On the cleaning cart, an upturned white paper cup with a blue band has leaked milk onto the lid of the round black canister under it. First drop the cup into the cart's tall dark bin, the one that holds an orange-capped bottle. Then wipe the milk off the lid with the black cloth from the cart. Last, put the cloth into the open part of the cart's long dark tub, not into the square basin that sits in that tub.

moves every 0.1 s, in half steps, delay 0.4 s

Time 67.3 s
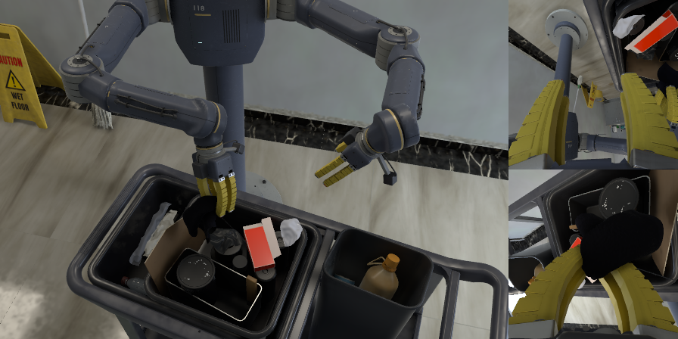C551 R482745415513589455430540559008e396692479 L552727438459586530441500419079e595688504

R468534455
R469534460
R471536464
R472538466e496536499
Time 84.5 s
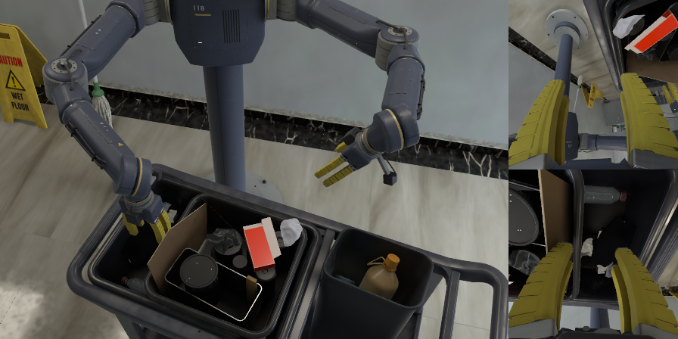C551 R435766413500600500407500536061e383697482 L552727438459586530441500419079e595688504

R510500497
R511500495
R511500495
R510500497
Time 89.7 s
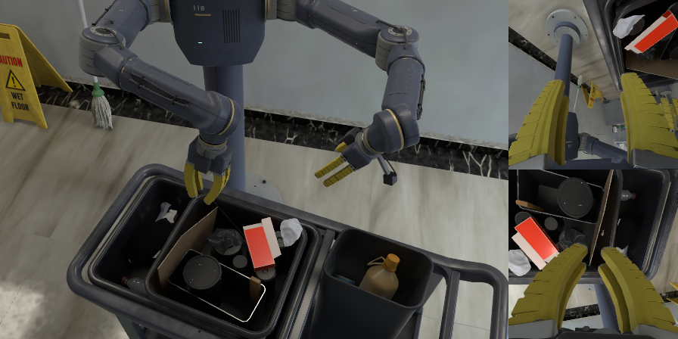C551 R473737421480596479408489539019e411674482 L552727438459586530441500419079e595688504

R500584482489500507497
R498582484489500507500e511560493
R496578485491502505500
R498564488494502503500
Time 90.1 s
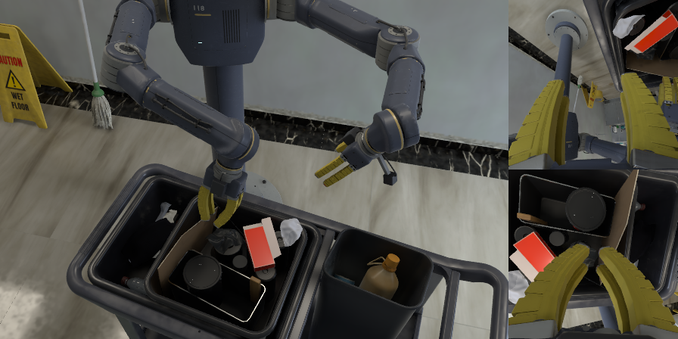C551 R477753414474592472410487541013e423684480 L552727438459586530441500419079e595688504

R501546490496500503500
R501524496
hold
R498500500498500500500
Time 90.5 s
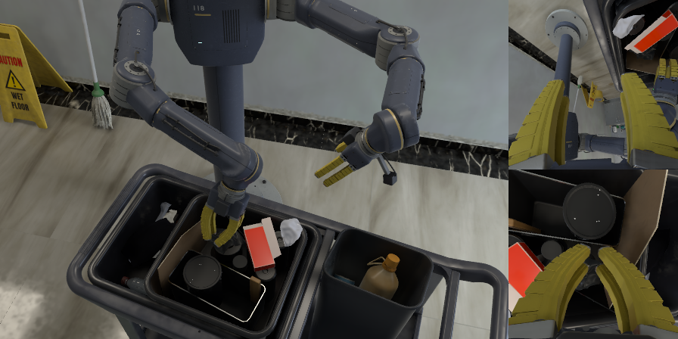C551 R477771410469589466411485543011e426696478 L551727438459586530441500419079e595688504

hold
hold
R501512504
R505524509
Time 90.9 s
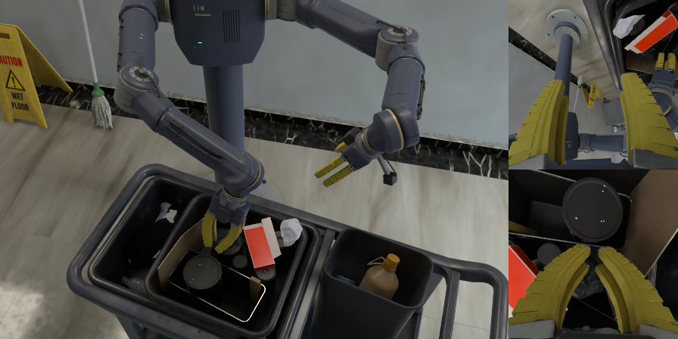C551 R477775409468588465411485543011e428700478 L552727438459586530441500419079e595688504

R503530506
R502526502
R504522499
R508518497
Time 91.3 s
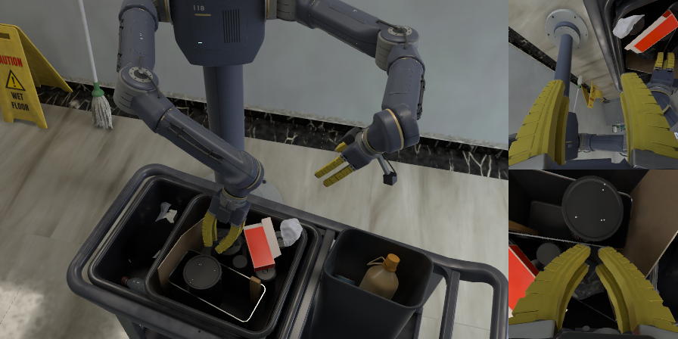C551 R477777410468588464411485543011e428701478 L552727439459586530441500419079e595688504

R512512498
R514504498500500500497
R516500498
R516500498
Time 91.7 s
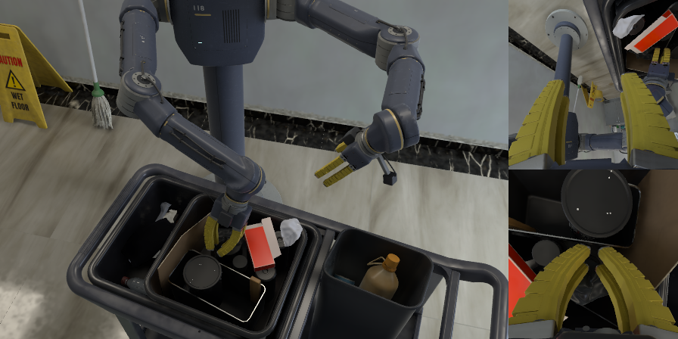C551 R478782410468588464411485543011e429705478 L552727438459586530441500419079e595688504

R516500498
R516500498
hold
R502500498
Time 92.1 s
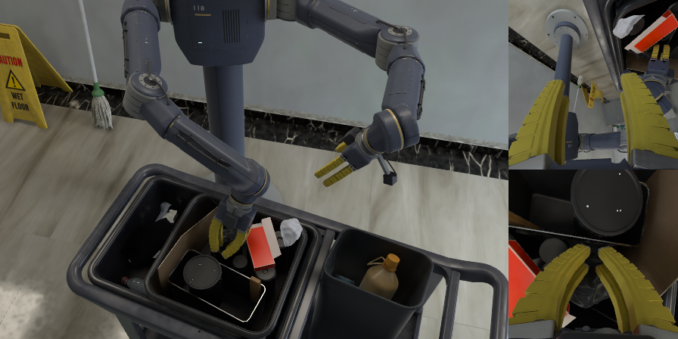C551 R481783410468588465411485543011e432706479 L552727438459586530441500419079e595688504

hold
hold
R498484502
R492470503500498500500
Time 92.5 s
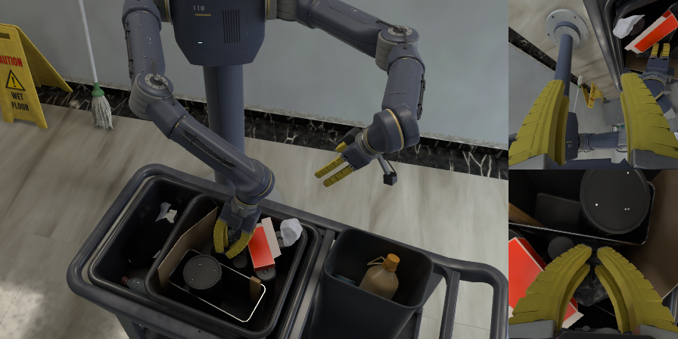C551 R484783409468588465411485543007e436707479 L552727438459586530441500419079e595688504

R486466512502498500505
R482476526504500503500
R486486528
R492498517
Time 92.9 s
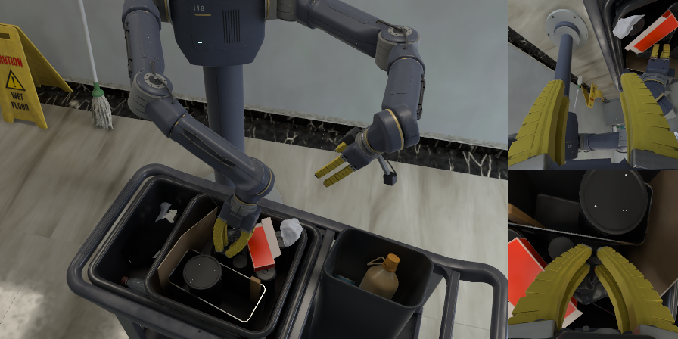C551 R483781410468588464411485543007e435706479 L552727438459586530441500419079e595688504

R497500504502502500504
R500500500502502500495
hold
hold
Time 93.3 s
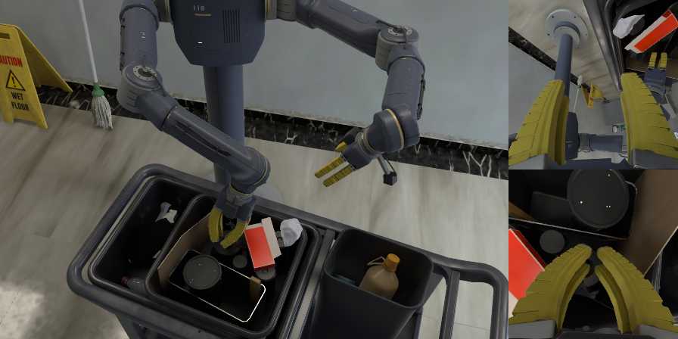C551 R480777414468588465411484542013e430700479 L552727439459586530441500419079e595688504

hold
R503498504509500493504
R507496511520500488510
R506494513526498485500
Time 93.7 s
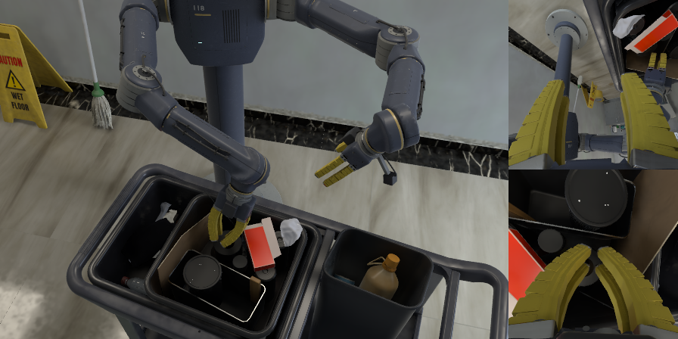C551 R480777414467588466411483543008e430700479 L552727438459586530441500419079e595688504

R508494513528498484516
R506492513529500482500
R508494513529500482508
R508494515528500484500
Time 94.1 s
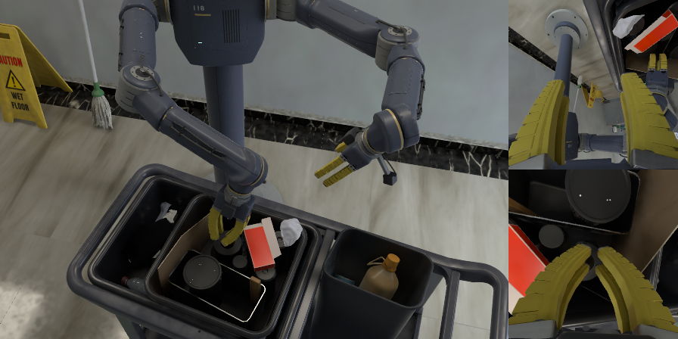C551 R481776416472593475410484541008e429700478 L551727438459586530441500419079e595688504

R508494515528500484505
R508492515528500484500
R508492513528500484500
R509494511524500485500
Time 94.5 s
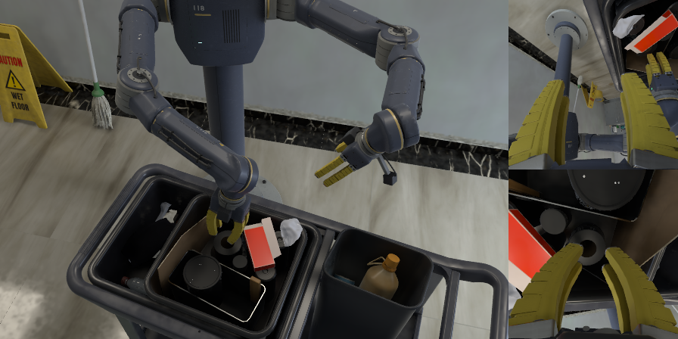C551 R483775419485599495408488537031e428701478 L551727438459586530441500419079e595688504

R505496511518500488500
R501498506511500493500
R502500502504500499503
hold
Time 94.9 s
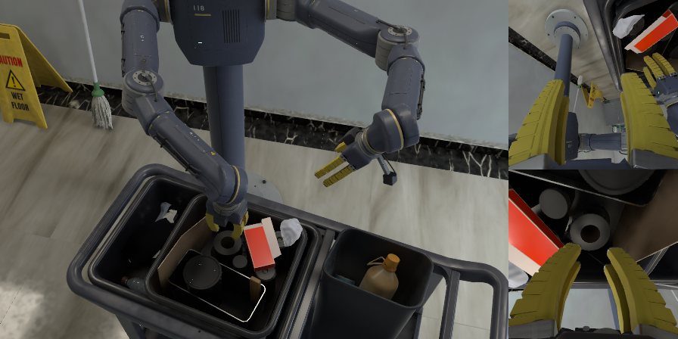C551 R485773422497599516407492535038e431704479 L552727438459586530441500419079e595688504

R500500500
hold
hold
hold
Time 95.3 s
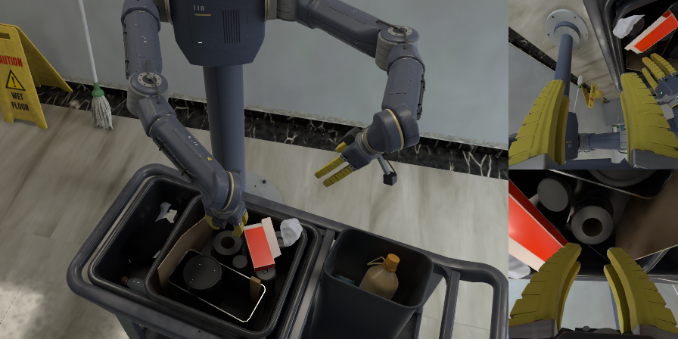C551 R485773423501597522406493535038e434706479 L552727438459586530441500419079e595688504

hold
R485486506
R470472514498500500518
R455472520499500496500
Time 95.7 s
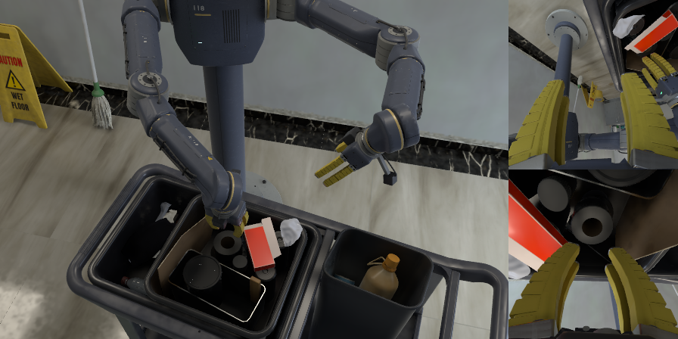C551 R485773423501598522406493535042e434706479 L552727438459586530441500419079e595688504

R452482524499500492524
R455490520497502490500
R463494519497502492500
R478500511
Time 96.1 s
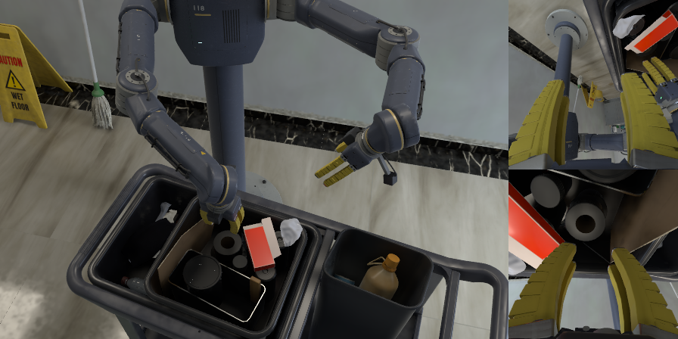C551 R481769425501598521406494535057e427703478 L551727439459586530441500419079e595688504

hold
hold
hold
R497476508
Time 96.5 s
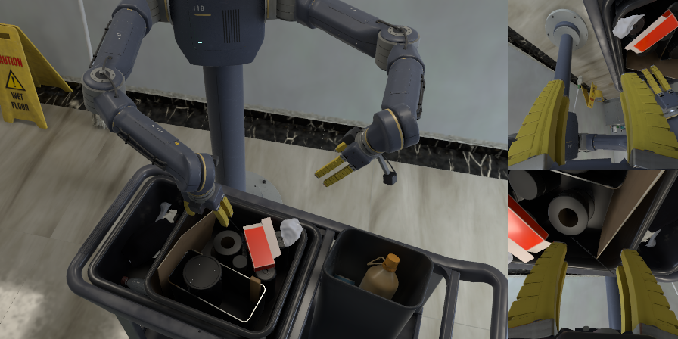C551 R472767429507598519406500535076e407701477 L551727439459586530441500419079e595688504

R494450515
R487432524502502498500
R482428532e459464509
R472428545
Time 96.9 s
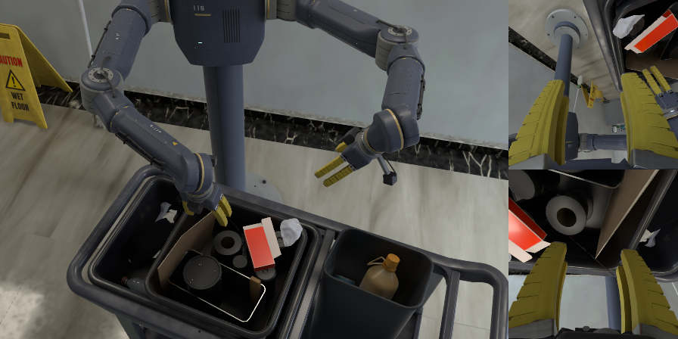C551 R472767429507598519406500535076e406701477 L551727438459586530441500419079e595688504

R462430556500500500503
R456434561
R453438562
R453442562
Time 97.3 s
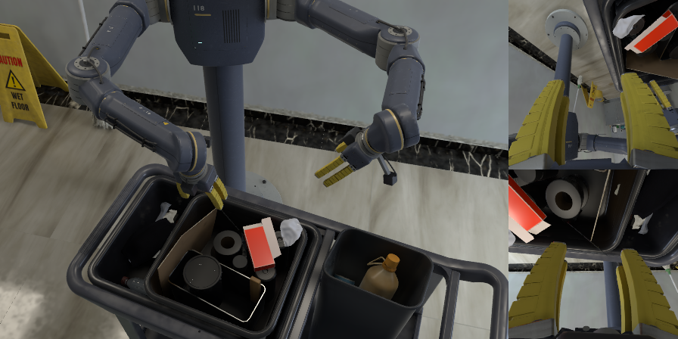C551 R469752435508598520407500536076e399693479 L552727438459586530441500419079e595688504

R456446559
R466456546
R478470531
R490486517
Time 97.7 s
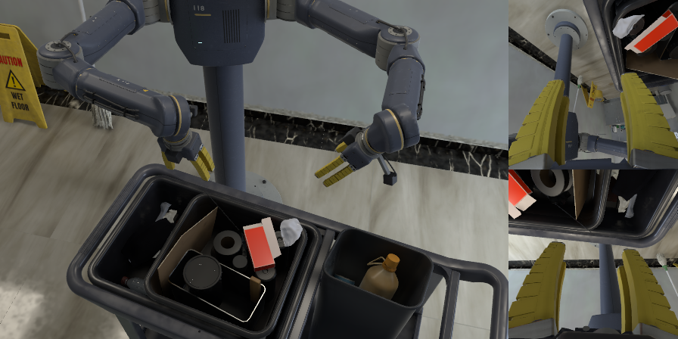C551 R459738448508598519407501536079e384685483 L552727438459586530441500419079e595688504

hold
hold
hold
hold
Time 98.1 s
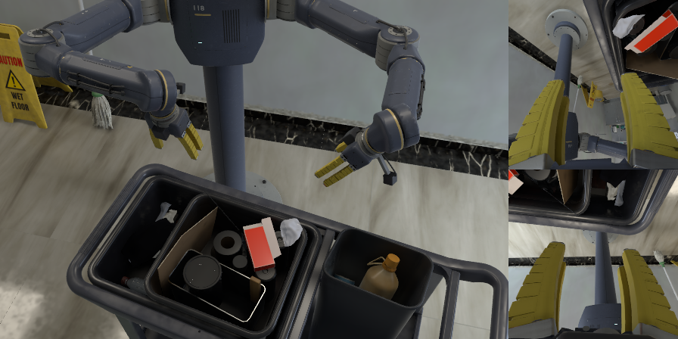C551 R453730457508598519407501536080e374679488 L552727438459586530441500419079e595688504

hold
hold
hold
hold
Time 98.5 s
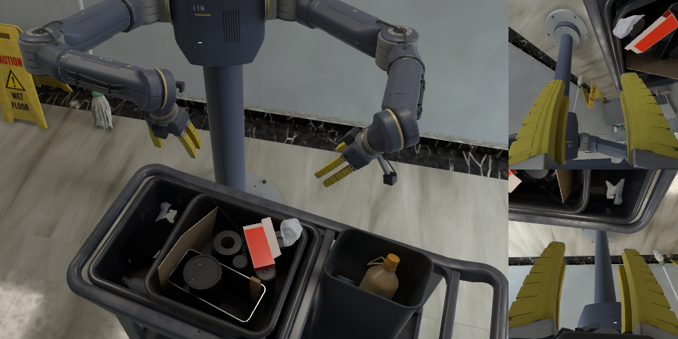C551 R453730458508598520407500536080e373679488 L552727439459586530441500419079e595688504

hold
hold
hold
hold
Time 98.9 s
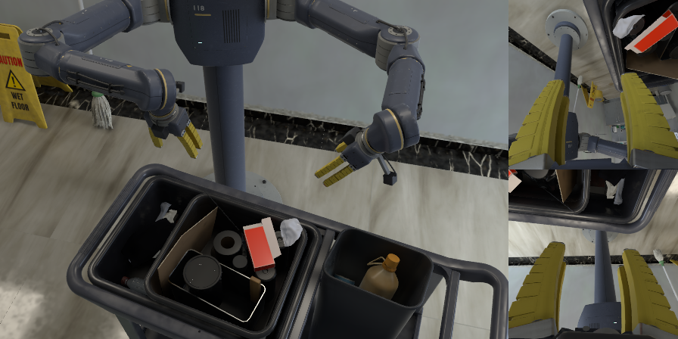C551 R453730457508598520407500536080e373679488 L552727438459586530441500419079e595688504

hold
hold
hold
hold
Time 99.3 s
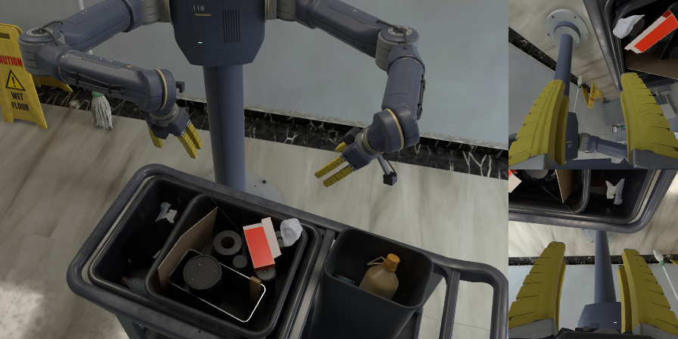C551 R453730457508598520407500536080e373679488 L552727438459586530441500419079e595688504

hold
hold
hold
hold
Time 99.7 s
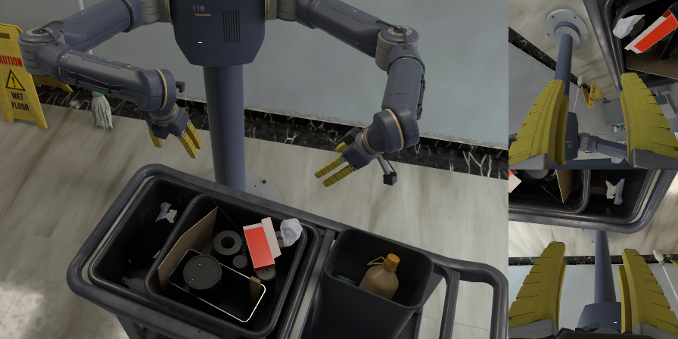C551 R453730457508598520407500536080e373679488 L552727438459586530441500419079e595688504

done
